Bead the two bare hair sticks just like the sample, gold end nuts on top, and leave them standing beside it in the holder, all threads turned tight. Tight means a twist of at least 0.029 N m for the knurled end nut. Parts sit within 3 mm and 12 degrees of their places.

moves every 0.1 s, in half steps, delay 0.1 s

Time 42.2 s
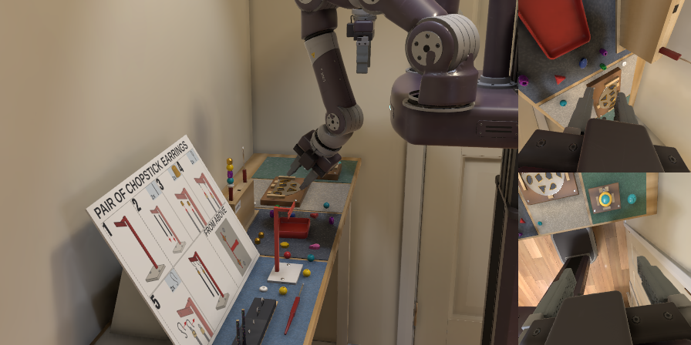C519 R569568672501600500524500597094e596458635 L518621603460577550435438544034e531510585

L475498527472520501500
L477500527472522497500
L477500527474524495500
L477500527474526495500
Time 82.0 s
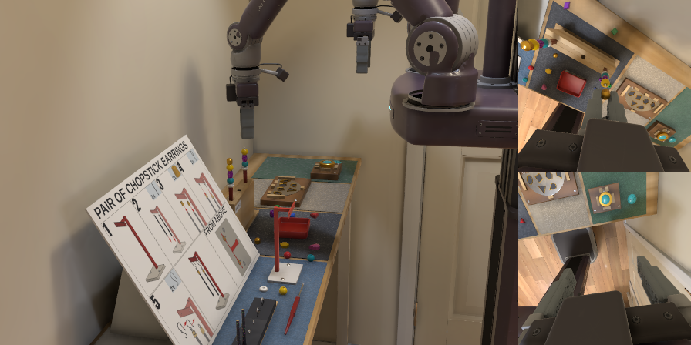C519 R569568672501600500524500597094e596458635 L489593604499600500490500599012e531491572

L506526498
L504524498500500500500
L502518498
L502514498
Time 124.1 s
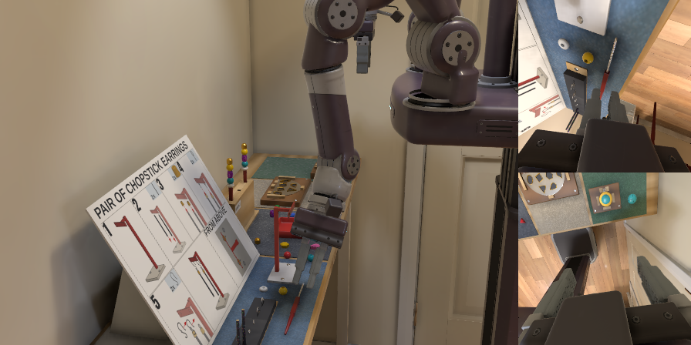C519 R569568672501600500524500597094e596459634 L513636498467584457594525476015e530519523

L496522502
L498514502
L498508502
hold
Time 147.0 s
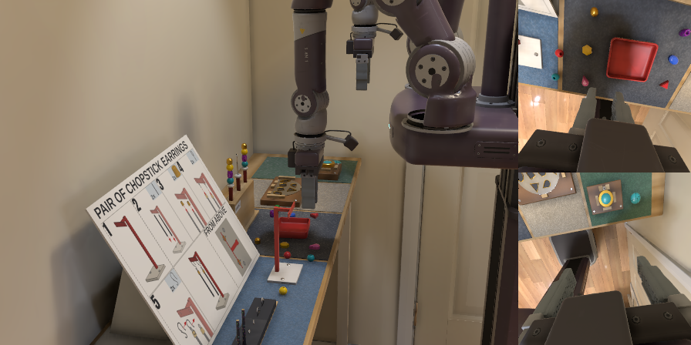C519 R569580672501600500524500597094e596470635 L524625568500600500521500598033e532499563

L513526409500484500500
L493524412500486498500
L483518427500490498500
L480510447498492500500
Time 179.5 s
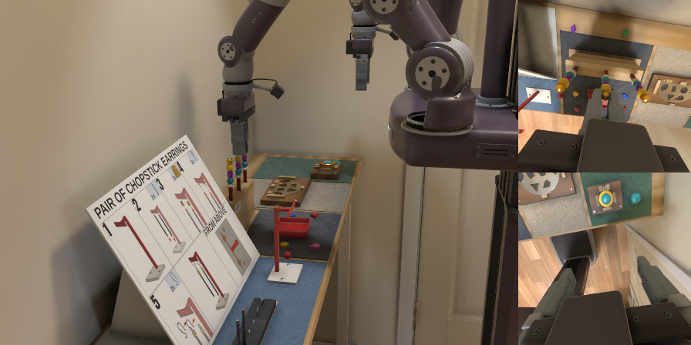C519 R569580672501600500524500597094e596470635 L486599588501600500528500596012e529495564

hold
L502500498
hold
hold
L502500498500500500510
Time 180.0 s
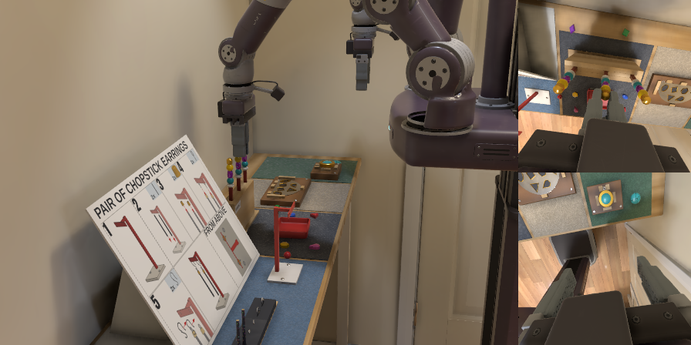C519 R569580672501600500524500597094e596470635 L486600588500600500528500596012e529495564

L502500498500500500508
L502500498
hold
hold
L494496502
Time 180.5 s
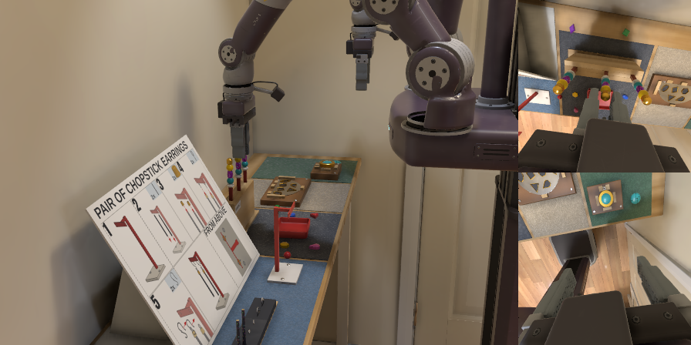C519 R569580672501600500524500597094e596470635 L486600588500600500528500596020e529495564

L488494504500492500500
L490494502500458500500
L498496500500420500500
L502498498500402502500
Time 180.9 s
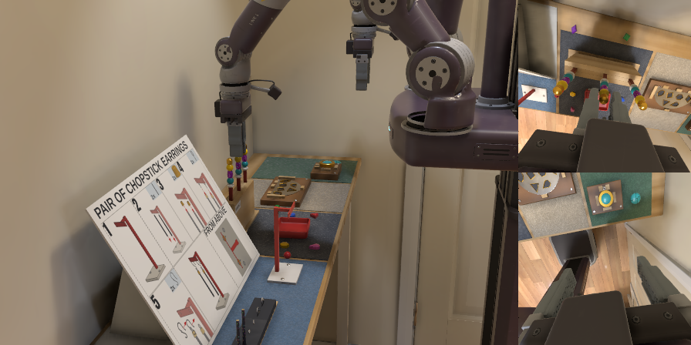C519 R569580672501600500524500597094e596470635 L484600589501600500514500599020e528496564

L502498498500400502500
L502498498500398500500
L502498498500398500500
L500500498500398500500
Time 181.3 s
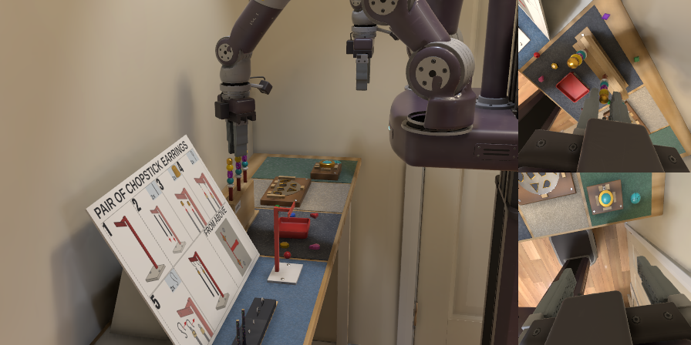C519 R569580672501600500524500597094e596470635 L484599589500600500442500582020e528496564

L500498500502398500500
L502498498500400500500
L504498498500400502500
L502498498500400502500
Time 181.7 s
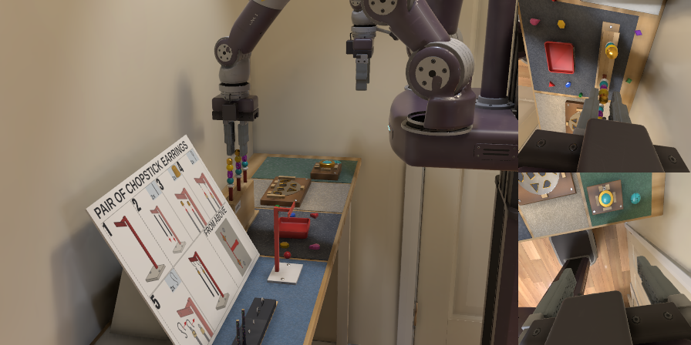C519 R569580672501600500524500597094e596470635 L484600589501600500402501518020e528496564

L502498498500400500500
L500498498500398500500
L500498500500406500500
L502498498500442500500
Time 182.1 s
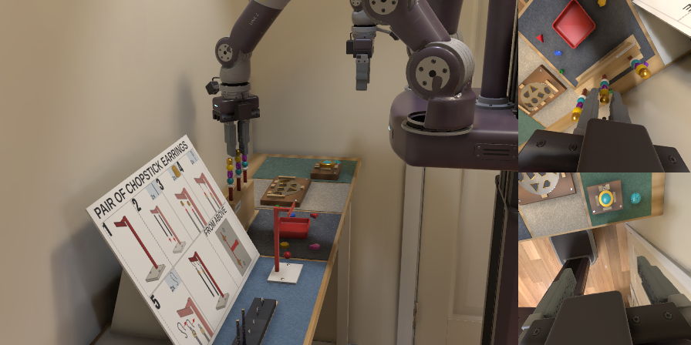C519 R569580672501600500524500597094e596470635 L484600589500600500412500453020e528496564

L504498498500480500500
hold
L502500498500500500480
hold
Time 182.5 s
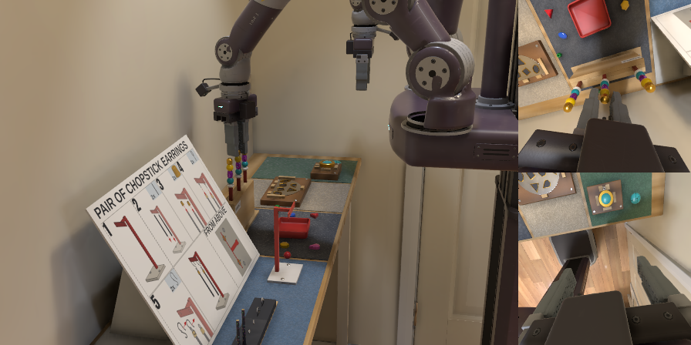C519 R569580672501600500524500597094e596470635 L484599589500600500434500425020e528496564

hold
hold
L502498498500508502500
L502498498500546502500
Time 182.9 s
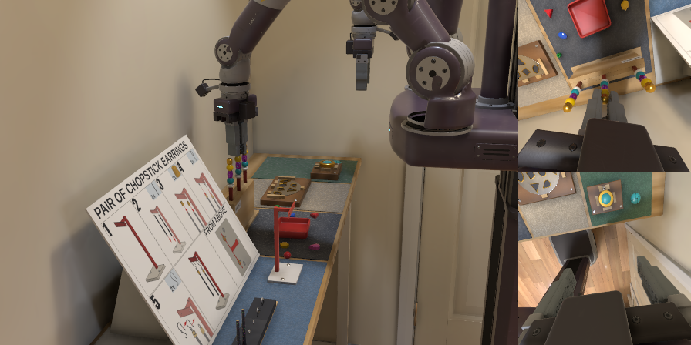C519 R569580672501600500524500597094e596470635 L484600589500600500434500425012e528496564

L502498498500588500500
L502498498500606500500
L502500498500608500500
L502500498500610500500
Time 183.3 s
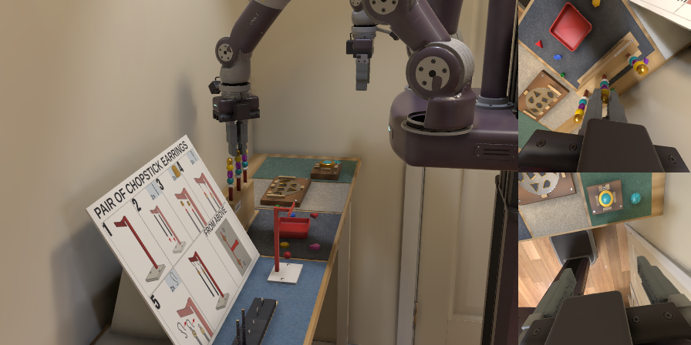C519 R569580672501600500524500597094e596470635 L484600589500600500405500470012e528496564

L502498498500612500500
L502498498500610500500
L502500498500610500500
L502500498500610500500
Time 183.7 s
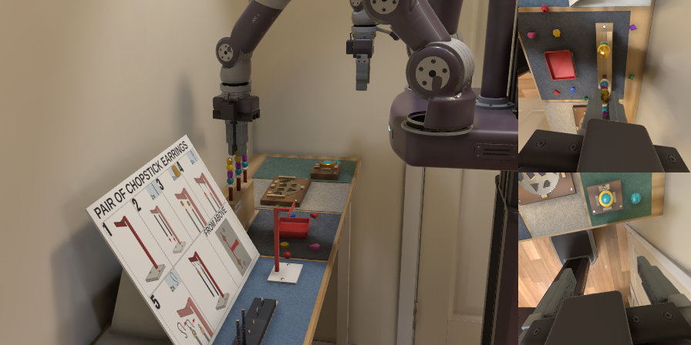C519 R569580672501600500524500597094e596470635 L484600589500600500414500551012e528496564

L502500498500610500500
L502500498500608500500
L502500498500610500500
L502500498498608500500
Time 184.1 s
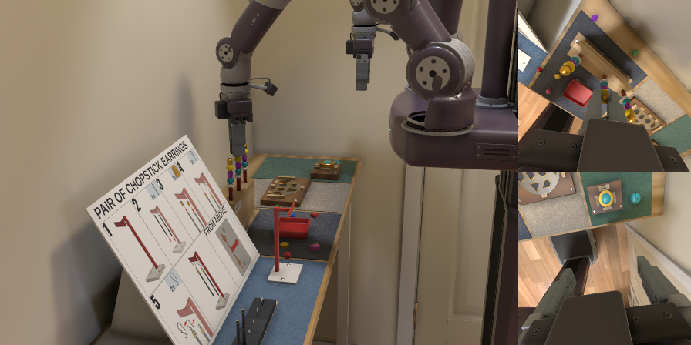C519 R569580672501600500524500597094e596470635 L484600589500600501481499598012e528496564

L502500498498610500500
L502500498500612500500
L502500498500610500500
L502500498498608500500
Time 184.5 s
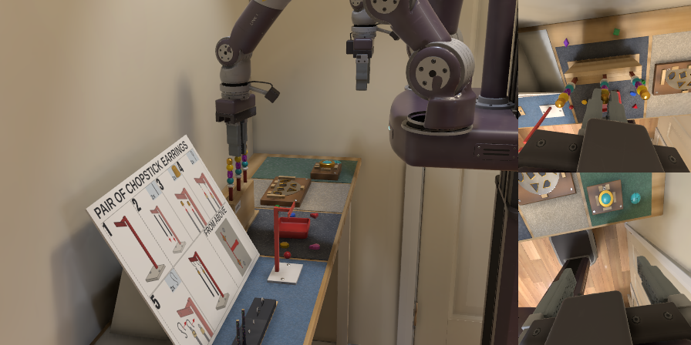C519 R569580672501600500524500597094e596470635 L484600589500600501560500580012e528496564

L502500498498610500500
L502500498500610500500
L502500498500610500500
L502500498500610500500
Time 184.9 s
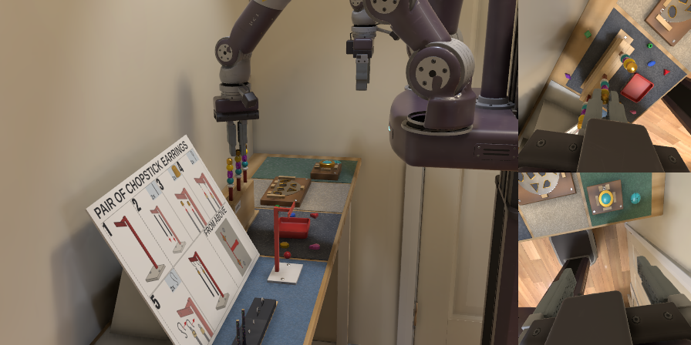C519 R569580672501600500524500597094e596470635 L484600589500600500600500510012e528497564

L502500498500610500500
L502500498500610500500
L502500498500610502500
L502500498500610502500
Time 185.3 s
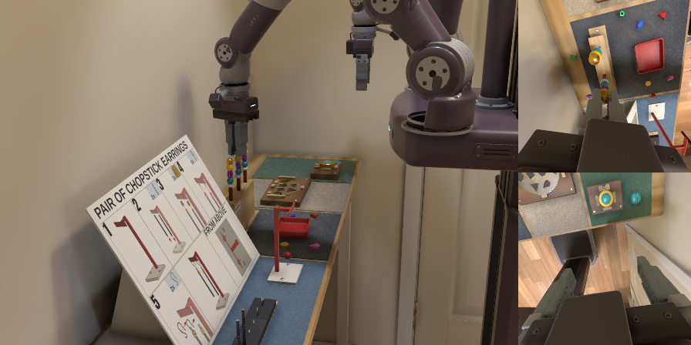C519 R569580672501600500524500597094e596470635 L484600589501600500574499433012e528497564

L502500498500608500500
L502500498500610500500
L502500498500602500500
L502500498500564500500
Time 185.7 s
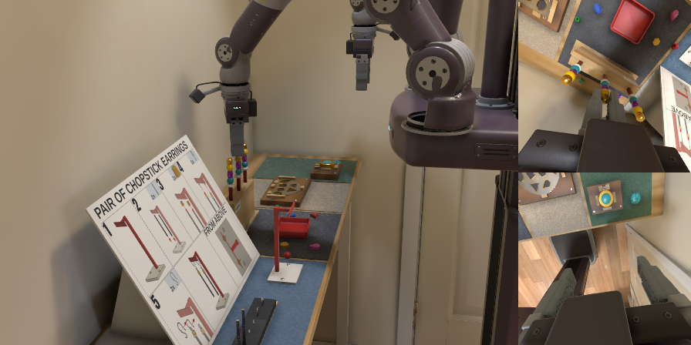C519 R569580672501600500524500597094e596470635 L484600589500600500500500400012e528497564

hold
hold
hold
L502500498500500500510
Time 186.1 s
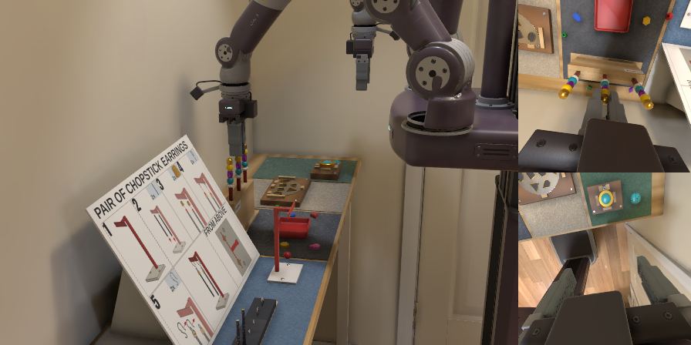C519 R569580672501600500524500597094e596470635 L484600589500600500472500404012e528497564

L502500498500500500508
hold
hold
L502498498500474500500
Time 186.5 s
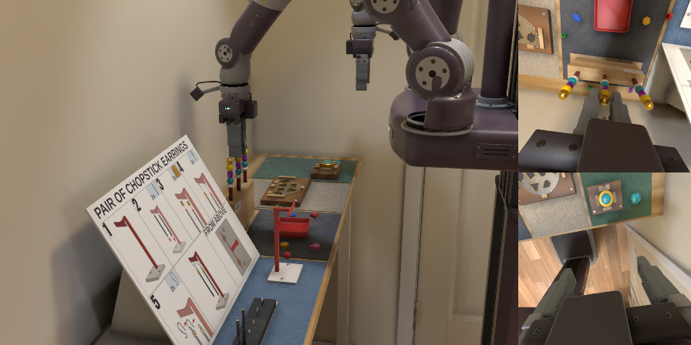C519 R569580672501600500524500597094e596470635 L484600589500600500471500404020e528497564

L502498498500430500500
L502498498500400500500
L502498498500392500500
L502498498500390500500
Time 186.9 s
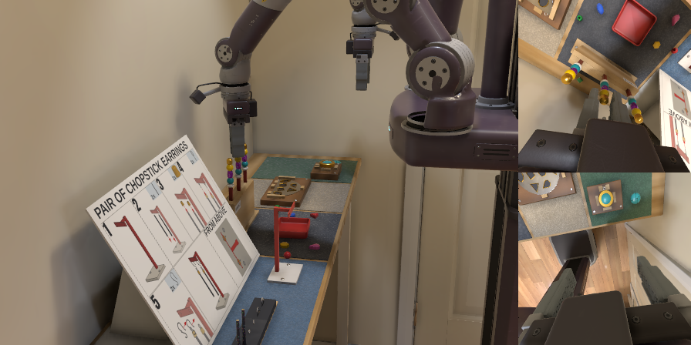C519 R569580672501600500524500597094e596470635 L484600589500600500526500403020e528497564

L502498498500390500500
L502498498500390500500
L502498498500390500500
L502498500500390500500
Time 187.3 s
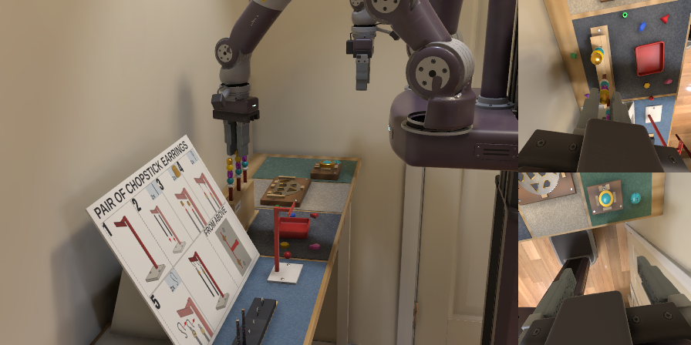C519 R569580672501600500524500597094e596470635 L484600589500600500589500455020e528497564

L502498500500390500500
L502498498500390500500
L502498498500392500500
L502498498500390500500
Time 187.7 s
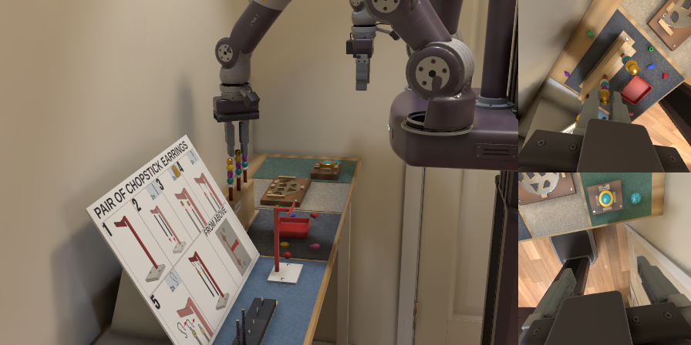C519 R569580672501600500524500597094e596470635 L484600589500600500593500536020e529497564

L502498498500390500500
L502498498500390500500
L502498498500390500500
L502498498500390500500
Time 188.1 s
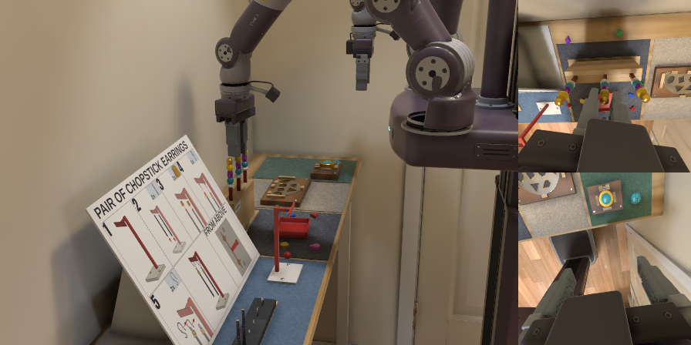C519 R569580672501600500524500597094e596470635 L484600589500600500536500593020e529497564

L502498498502390500500
L502498498502390500500
L502498498500390500500
L502498500500392500500
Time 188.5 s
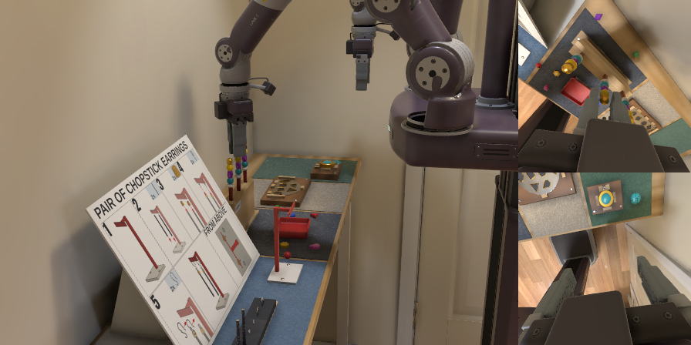C519 R569580672501600500524500597094e596470635 L484600589500600500455500589020e529497564

L502498500500390500500
L502498498500390500500
L502498498500390502500
L502498498500390502500
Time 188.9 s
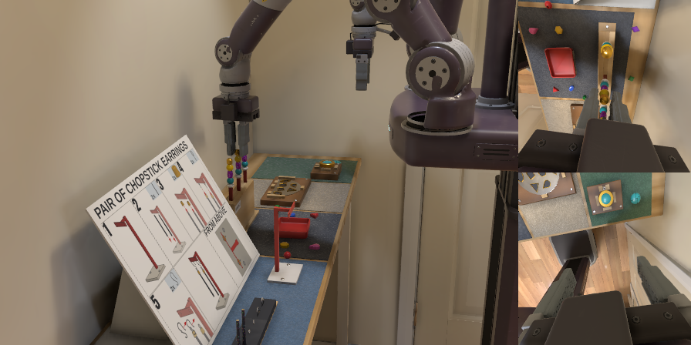C519 R569580672501600500524500597094e596470635 L484600589500600500404500527020e529497564

L502498498500390500500
L500496498500390500500
L500498498500390500500
L502498498500416502500
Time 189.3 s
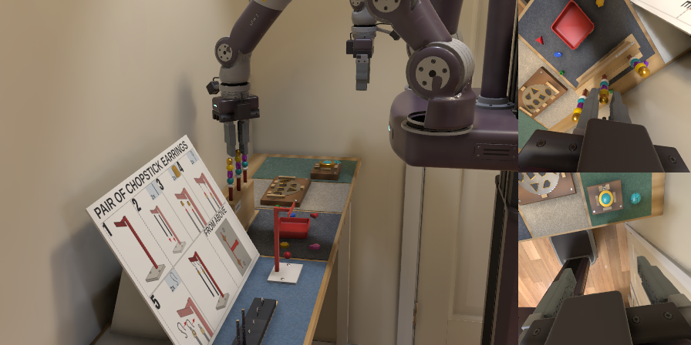C519 R569580672501600500524500597094e596470635 L484600589500600500410500455020e529497564

L502498498500460502500
hold
hold
L502498498500500500480
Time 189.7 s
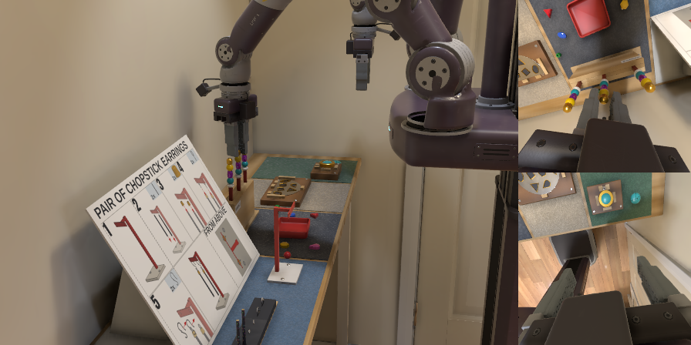C519 R569580672501600500524500597094e596470635 L484600589500600500434500425020e529497564

hold
hold
hold
L502498500500526500500
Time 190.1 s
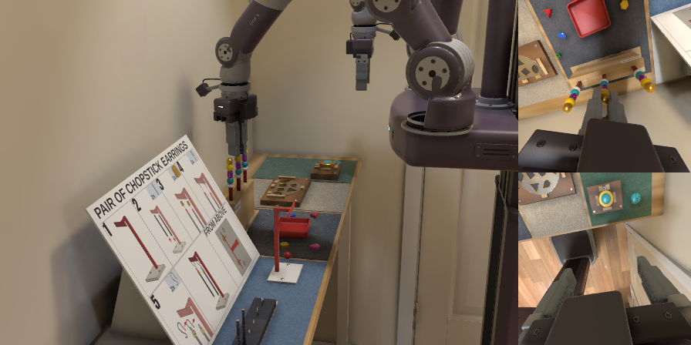C519 R569580672501600500524500597094e596470635 L484600589500600500434499425012e529497564

L502498500500570500500
L502498498502600500500
L502498498502608500500
L502498498500608500500
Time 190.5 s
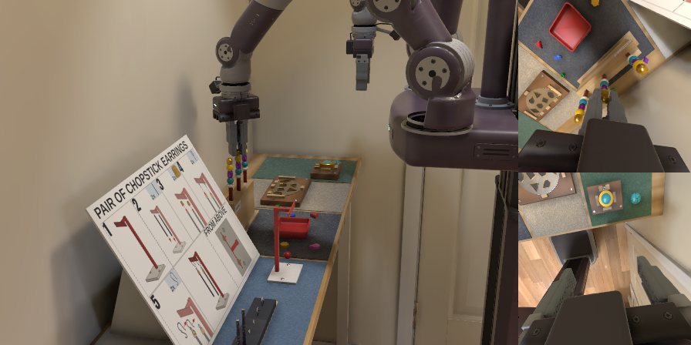C519 R569580672501600500524500597094e596470635 L484600589499600500404500471012e529497564

L502498498500610500500
L502498498500610498500
L502498498500610498500
L502498498500610500500
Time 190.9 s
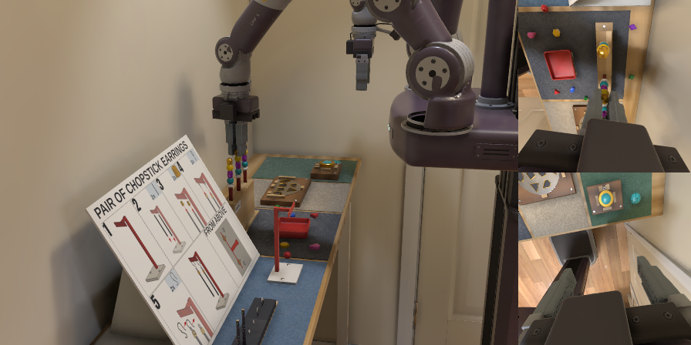C519 R569580672501600500524500597094e596470635 L484599589500600500414500551012e529497564

L504500498500610500500
L504500498500610500500
L502498498498610500500
L502498498498610500500
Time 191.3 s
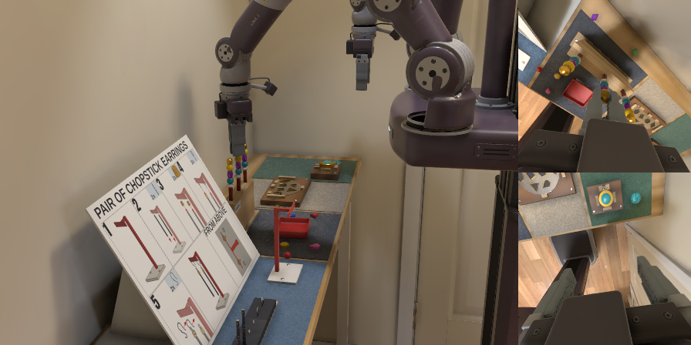C519 R569580672501600500524500597094e596470635 L484600589500600501480499598012e529497564

L502498498500610500500
L502498498500610500500
L502498496500610500500
L502498498500610500500
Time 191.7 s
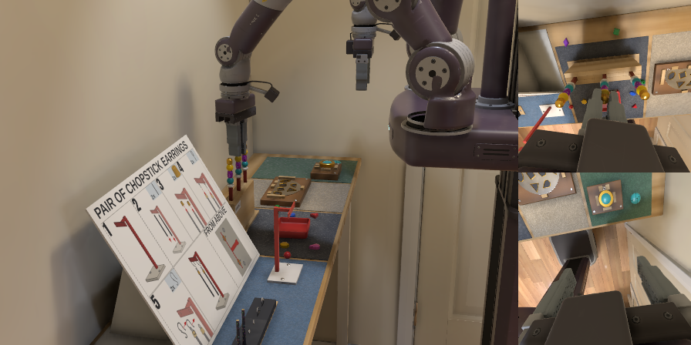C519 R569580672501600500524500597094e596470635 L484600589500600500559500580012e529497564

L502498498500610502500
L502498498500610502500
L500498498500610500500
L500498498500610500500
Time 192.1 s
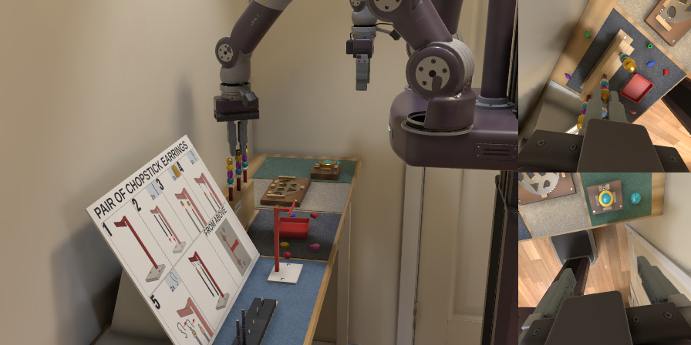C519 R569580672501600500524500597094e596470635 L484600589500600500600500510012e529497564

L502498498500610502500
L502498498500608502500
L502498498500610500500
L502498498500610500500
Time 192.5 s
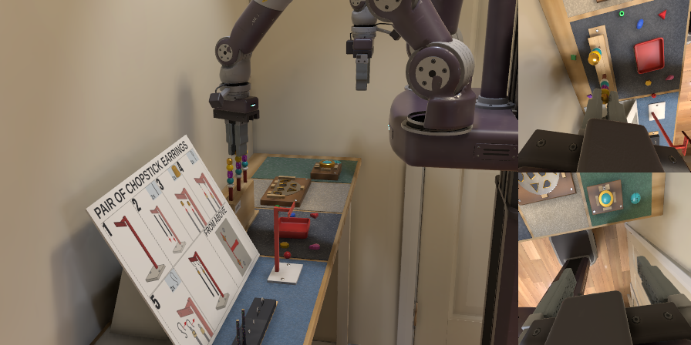C519 R569580672501600500524500597094e596470635 L484600589500600500574500433012e529497564

L500498498500610500500
L502498498500610500500
L502498498502610500500
L502498498502584500500
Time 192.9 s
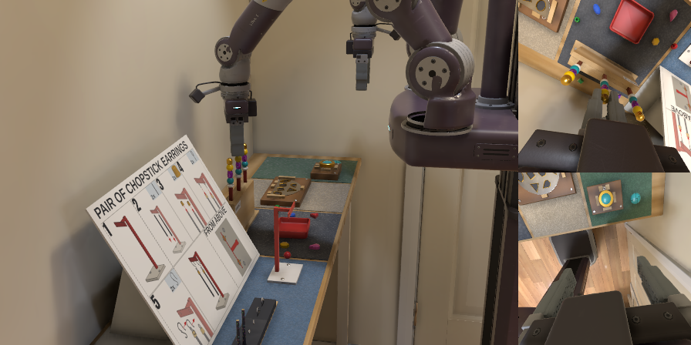C519 R569580672501600500524500597094e596470635 L484600589500600499510499401012e529497564

L502498498500540500500
hold
hold
L502498498500500500510
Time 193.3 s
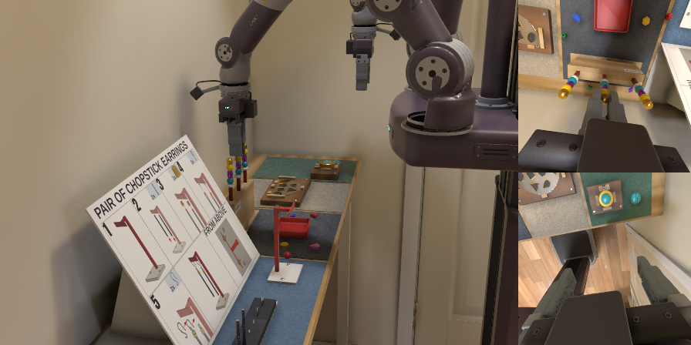C519 R569580672501600500524500597094e596470635 L484600589500600500471500404012e529497564

L502498498500500500508
hold
hold
L502498500500492500500
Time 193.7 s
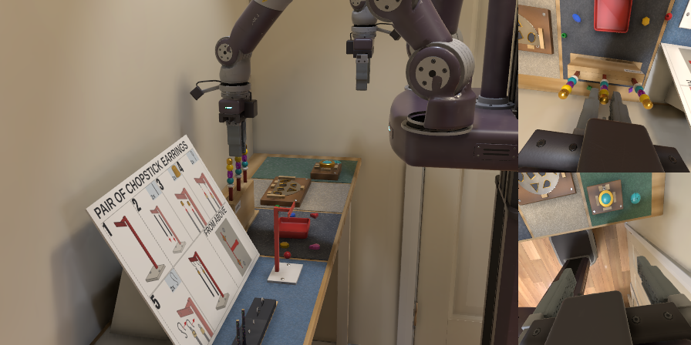C519 R569580672501600500524500597094e596470635 L484600589500600500471500404020e529497564

L502498498500454500500
L502498498500412502500
L502498498500392502500
L502498498500390500500
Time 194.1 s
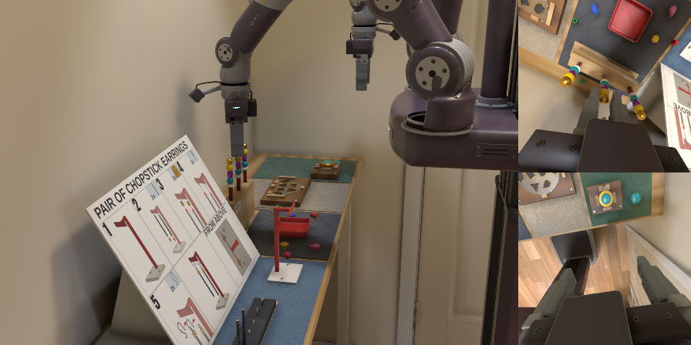C519 R569580672501600500524500597094e596470635 L484600589500600500516500401020e529497564

L502500498500392500500
L502500498500390500500
L502498498500390500500
L502498498500390500500
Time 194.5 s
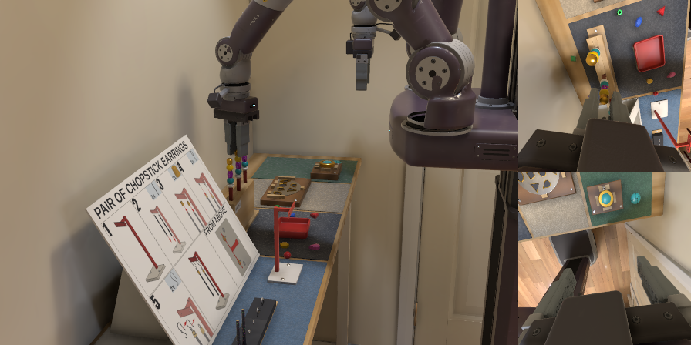C519 R569580672501600500524500597094e596470635 L484600589500600500584500446020e529497564

L502498498500390500500
L502498498500392500500
L502498500500390500500
L502498500500390500500
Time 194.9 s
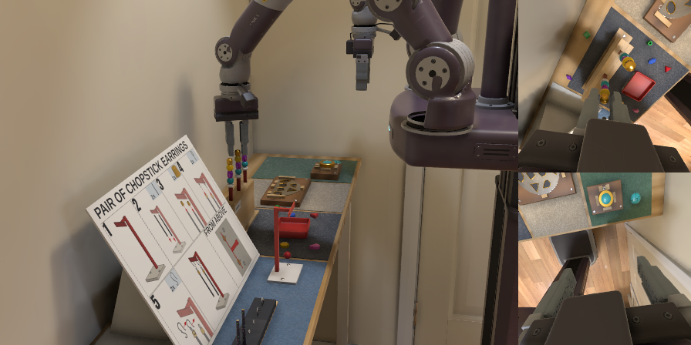C519 R569580672501600500524500597094e596470635 L484600589500600500597500525020e529497564

L502498498500390500500
L502498498502390500500
L502498498502390500500
L502498498500392500500
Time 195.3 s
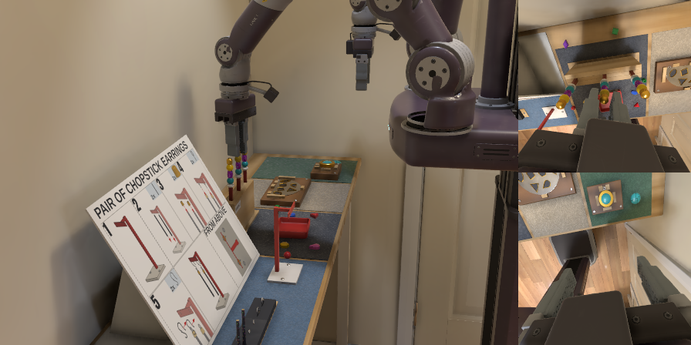C519 R569580672501600500524500597094e596470635 L484600589500600500545500589020e529497564

L502498498500392500500
L502498498500390500500
L502498498500390500500
L502500498500390500500
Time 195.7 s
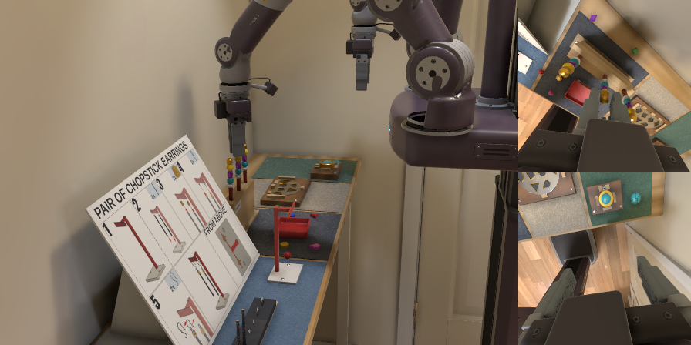C519 R569580672501600500524500597094e596470635 L484599589500600500464500593020e529497564

L502500498500392500500
L502498498500392500500
L502498500500390500500
Re500502500 L502498500500390502500e498492502
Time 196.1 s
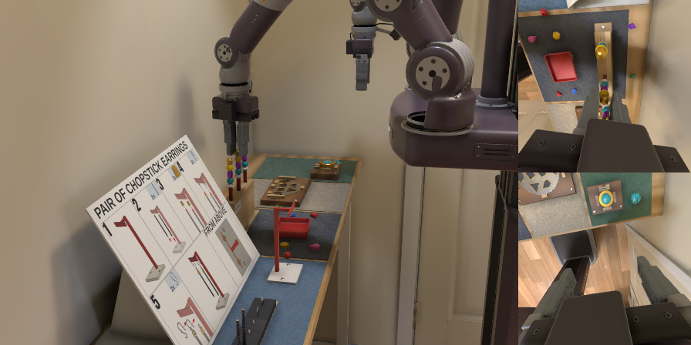C519 R569580672501600500524500597094e596470635 L484600589500600500411500546020e529498564

L502498498500390502500
L502498498500390500500
L502498498500390500500
L502498498500398500500
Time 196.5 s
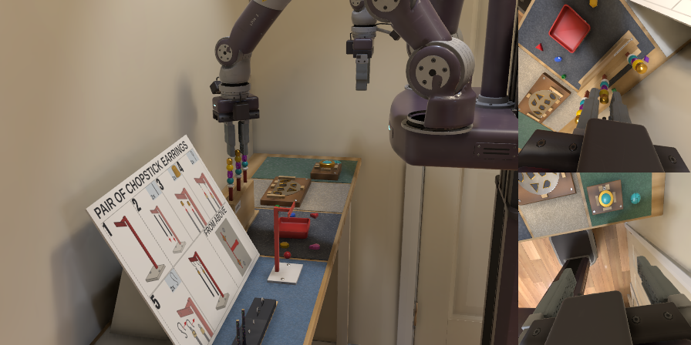C519 R569580672501600500524500597094e596470635 L484600589500600500410500456020e528497564

L502498498500436500500
L502498498500478502500
hold
L502498498500502500480
